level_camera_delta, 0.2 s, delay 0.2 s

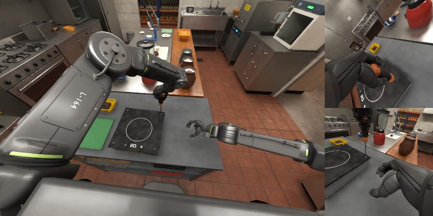R 152 550 273, -52 85 -5, -11 -1 99, 44, tips 13 11 105, 20 68 105, 6 68 105, -8 34 55, -18 33 50. L -10 466 445, 0 100 0, 91 0 -41, 26, tips 13 -19 104, 21 -57 105, 5 -57 106, -9 -36 47, -18 -35 43. Base. Head 6 51. Camera 722, 0 78 62, 100 0 0

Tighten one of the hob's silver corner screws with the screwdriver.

R500500500t500500500i500500500r500500499l500500500 L499501499500562499485t502480494i498509497m500510496r500500500l500500500 B500500500
